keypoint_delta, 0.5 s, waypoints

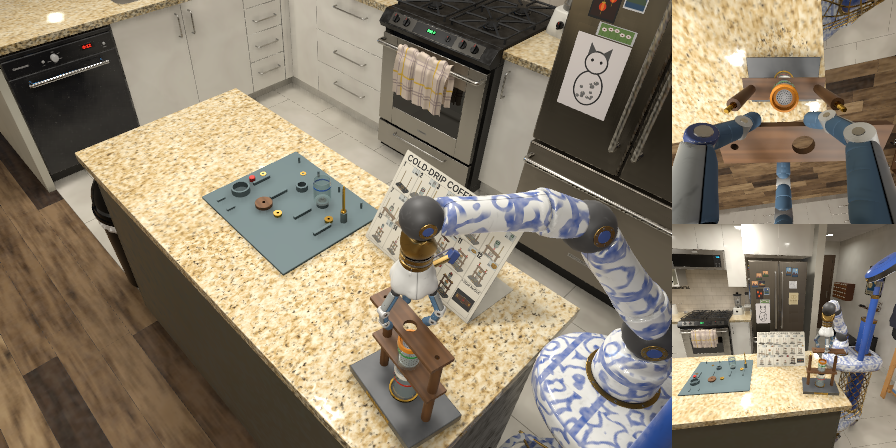R 140 843 647, 1 100 -1, 1 -1 -100, 63, tips 0 -38 146, 31 16 146, -41 23 147. Base. Camera 1163, 0 68 73, 100 0 0

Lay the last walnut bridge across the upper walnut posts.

R514517532500500481499498511t500503499i493502499m511492498
